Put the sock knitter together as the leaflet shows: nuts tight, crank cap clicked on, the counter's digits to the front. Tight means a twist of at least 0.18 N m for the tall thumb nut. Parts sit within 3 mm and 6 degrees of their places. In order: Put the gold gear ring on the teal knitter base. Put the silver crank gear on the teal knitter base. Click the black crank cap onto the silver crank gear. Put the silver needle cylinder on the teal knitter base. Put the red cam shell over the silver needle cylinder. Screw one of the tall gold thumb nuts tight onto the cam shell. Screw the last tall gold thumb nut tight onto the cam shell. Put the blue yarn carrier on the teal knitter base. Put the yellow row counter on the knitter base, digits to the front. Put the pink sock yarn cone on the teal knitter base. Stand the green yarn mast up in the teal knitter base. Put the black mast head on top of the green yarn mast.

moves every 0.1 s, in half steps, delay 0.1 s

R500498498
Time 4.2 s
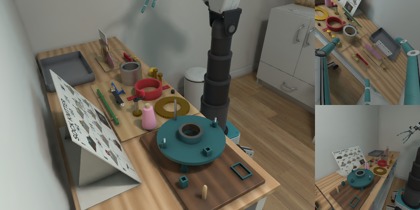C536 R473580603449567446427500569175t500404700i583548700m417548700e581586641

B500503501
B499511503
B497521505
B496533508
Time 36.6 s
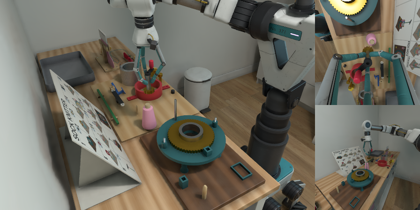C536 R490608438499600505400499504011t500490699i511506699m489506699e495547522

R588434421507404496500e489462410
R589434423505404497500e495460411
R583442427504408499500e500460416
R565480445504430499500
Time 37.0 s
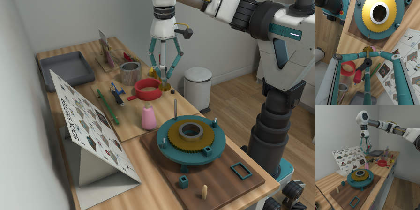C536 R504597425497600507414501449011t500490699i511506699m489506699e494539506

R541518466502458500500
R520542487501480498500
R507540496
R502526500i486492494m515493494
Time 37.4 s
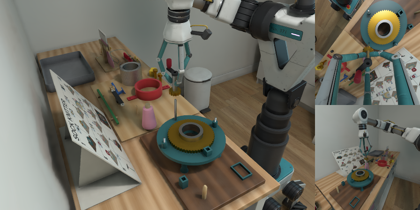C536 R509602421496600508426502433011t500490699i511506699m489506699e493541501

R502514500
hold
hold
hold
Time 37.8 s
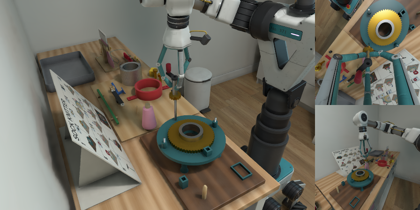C536 R509604421496600508426502433011t500490699i511506698m489507699e493542501

R505502503497506503500
R507506504493510504500
R508510506493512504500
R507510504494510501500
R504510501496506501500
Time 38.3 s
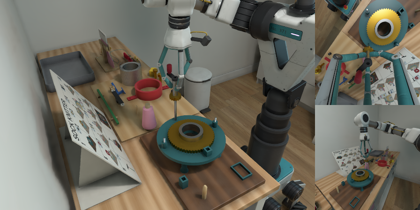C536 R509606421495600505422499437011t500490699i511506698m489507699e493543504

R504510499
R504512499
R504518499
R504530499
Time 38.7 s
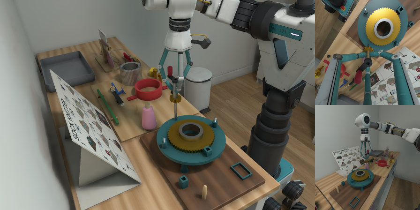C536 R510608421495600503421498438011t500490699i511506698m489507699e492544505

R502540500t500509497i485492494m514492494
R502548500
R504550499e495520505
R504550499
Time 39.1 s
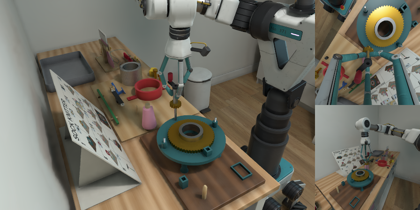C536 R509616421495600503421498438011t500490699i511507698m489507699e491548505

R504548499
R504550499
R502548500
R504540499
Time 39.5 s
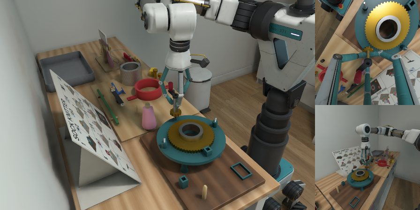C536 R510625421495600503421498438011t500490699i511507698m489507699e490552504

R504528499
R504514499
hold
hold
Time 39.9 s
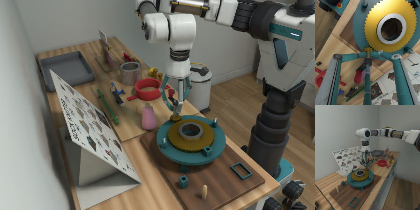C536 R509630421495600503421498438011t500490699i511507698m489507699e490554504

hold
R502498500t500505498i492496497m508496497
Rt500499500i500500501m500500501
Ri501500500m499500500
Rt500499500i501501500m499501500
Rt500498500i501501499m498501499
Rt500497500i502501500
Rt500490500i508504500m493504500
R504498499t500490501m493504501
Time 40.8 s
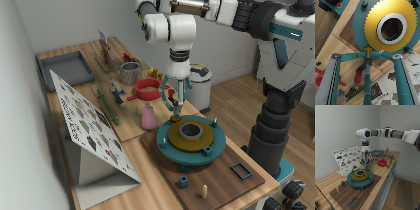C536 R509630421495600503421498438019t500485699i514508699m486508699e490554504

hold
hold
R504490499t500499500i501501501
R504478499
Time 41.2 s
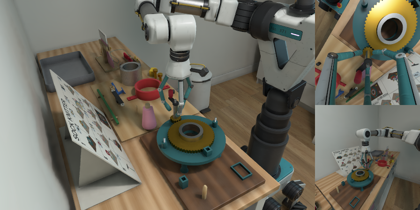C536 R510630421495600503421498438035t500476700i521512699m480512700e490554504

R504462499
R505450497
R505448497
R505454497e505480503
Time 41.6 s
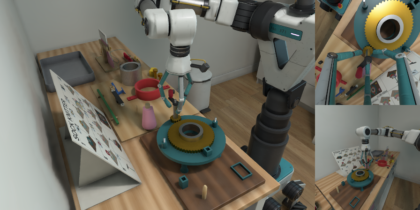C536 R510624421495600503421498438036t500476700i521513700m480512700e491551504

R504468499e505482503
R504480499
hold
hold
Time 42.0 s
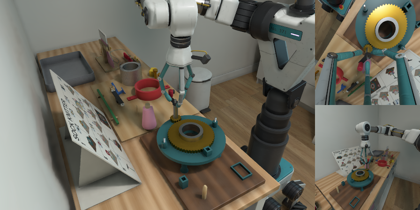C536 R510619421495600503421498438036t500476700i521513700m479512700e491548504

hold
R504478499
R502454500
R502420501500502500500
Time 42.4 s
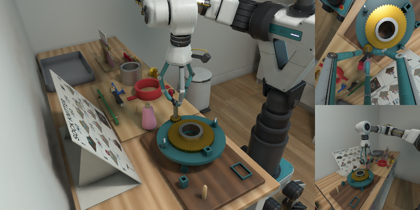C536 R510616421495600503421498438036t500476700i521513700m479512700e492547504

R503404512500506500500
R503426540500518500500
R505464571500532500500e515492579
R504510594498542500500
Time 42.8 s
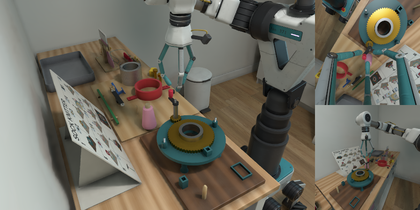C536 R510604427495600503416498446036t500476700i521513700m479512700e494543510

R502536602498546499500
R502550602498546499500
R504554602500546498500
R504556602500546498500
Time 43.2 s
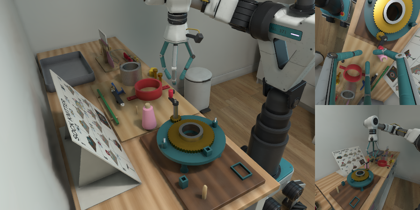C536 R510611444496600502404497470036t500476700i521513700m479512700e497549529

R506556601500546498500
R504556602498546499500e556554616
R504554602498546500500e567554616
R504556602498546500500e574556614
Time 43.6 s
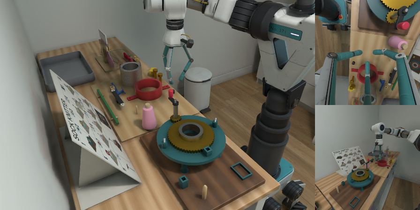C536 R510621462498600502400498498036t500476700i521513700m479512700e506558549

R506556601500546500500e582558610
R503556600500546498500
R504554602500546498500
R504556602498546499500
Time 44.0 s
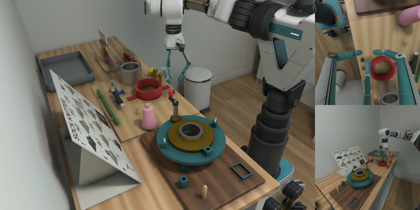C536 R510632480499600501403499525036t500476700i521513700m479512700e520568567

R505558598498544500500
R505564575500534500500
R503568549500522500500
R503562522
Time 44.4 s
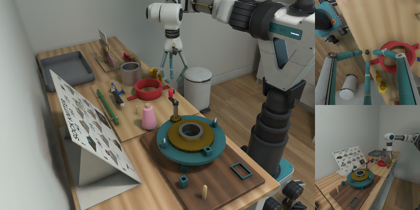C536 R511643494500600500411500546036t500476700i521513700m479512700e536575578

R502548508
R502528501
R502516500
hold
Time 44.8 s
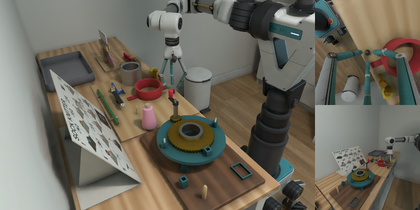C536 R510650495500600500412500547036t500476700i521513700m479512700e538576579

hold
hold
hold
R504514499
R504530499
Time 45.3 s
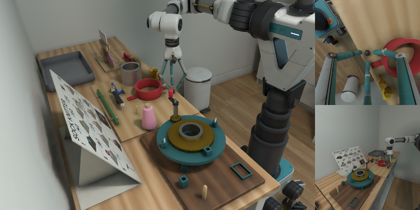C536 R510651495500600500412500547036t500476700i521513700m479512700e538576579

R504538499e507506503
R501534498e507510503
R501522498
hold
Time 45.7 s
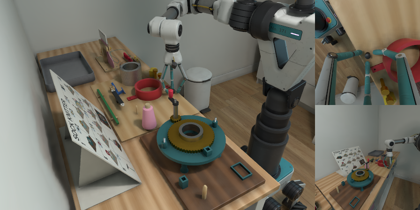C536 R511657495500600500412500547036t500476700i521513700m479512700e538577579

R502502500
hold
hold
Rt500503500i497498500m503498500
Rt500509500i492495500m508495500
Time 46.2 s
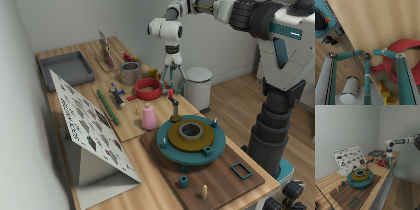C536 R510658495500600500412500547035t500476700i521512700m480512700e538577579

Rt500512500i489494500m511493500
Rt500503499i497498499m503498499
Rt500508497i490494496m510494496
Rt500504499i495497498m505497498
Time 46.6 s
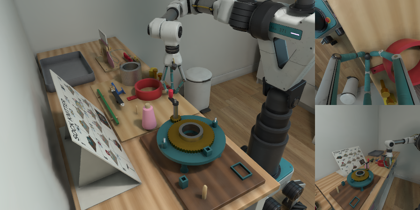C536 R510658495500600500412500547015t500485699i512507699m488507699e538577579

Rt500510498i488493496m512493496
Rt500515495i481489493m520489492
R504494499t500517494i479488491m522488491
R504476499
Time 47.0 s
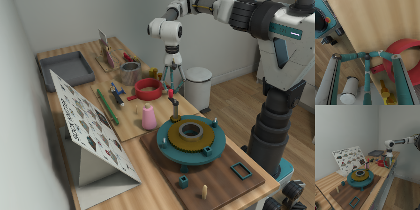C536 R510658495500600500412500547012t500488698i511506699m489506699e538577579

R503452497500502500500m522487491
R501424487500504500500t500515495i479490492
R502404473500506500500
R500402440500510500500
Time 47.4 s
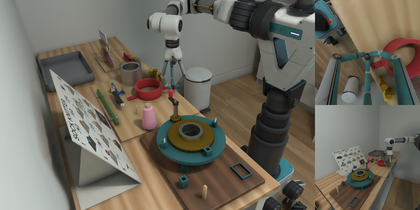C536 R510647494500600500413500549011t500489698i511506699m489507699e536576578

R500410412500516500500
R499420391502522500500
R499424383502524500500
R500424381500524500500
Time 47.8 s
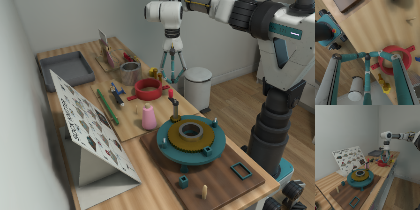C536 R510633477500600501419500558011t500489698i511506699m489507699e518567564

R502424380500524500500
R501424383498524500500
R501426383498524500500
R501426383498524500500e452430392
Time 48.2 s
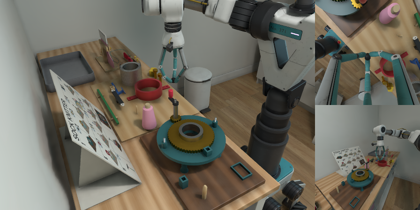C536 R510620457500600501428500569011t500489698i511506699m489507699e503557544

R501426383500524500500t500514495i479491491m521486490e461424388
R500426381500524500500
R501428383500524500500
R501438383498524500500
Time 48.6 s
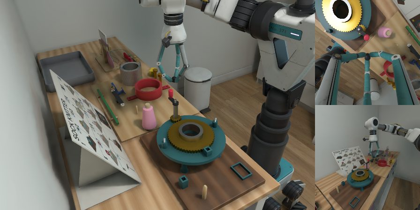C536 R509607436500600501438499579011t500489698i509507699m488505699e496544523

R500456389498522500500i481489492m523489490
R501500419499516502500
R502544456
R503560487e491524496
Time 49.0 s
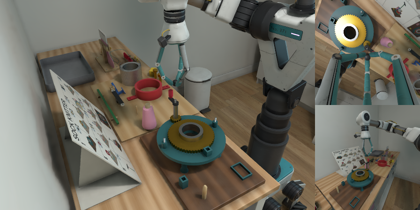C536 R509605421500600501447499585011t500489698i510507699m488506699e494541508

R502552500e494522508
R502530501e496516509
R504518499e497512505
R504508499e499506504
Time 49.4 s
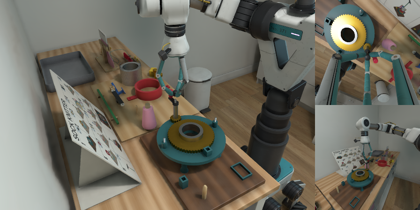C536 R509613421500600500447499585011t500489698i510507699m488506699e493543508

hold
Rm524489490
hold
hold
